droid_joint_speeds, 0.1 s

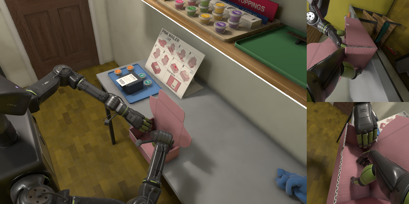R joints 62 24 -61 78 76 -65 -28, 550 -33 817, 3 -1 -100, 33 94 0, 53, tips 15 13 124, 21 81 125, 4 81 125, -12 81 121, -27 83 109. L joints 81 46 -103 100 53 -15 -20, 565 97 826, 66 -6 -75, -6 99 -13, 14, tips 15 -38 123, 21 -67 124, 5 -67 125, -12 -66 122, -27 -65 109. Torso joints 346. Base. Camera 188 -631 1775, 37 63 -68, 87 -50 0

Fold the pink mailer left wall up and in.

[0.00, 0.00, 0.00, 0.00, 0.00, 0.00, 0.00, 0.61, 0.000, 0.000, 0.000, 0.000, 0.000, 0.000, 0.000, 0.000, 0.000, 0.000, 0.000, 0.000, 0.000, 0.000, 0.000, 0.02, 0.00, -0.02, 0.00, 0.02, 0.01, -0.01, 1.00, 0.000, 0.000, 0.000, 0.000, 0.000, 0.000, 0.000, 0.000, 0.000, 0.003, 0.019, -0.002, 0.000, 0.000, 0.000, 0.000, 0.000, 0.000, 0.00]
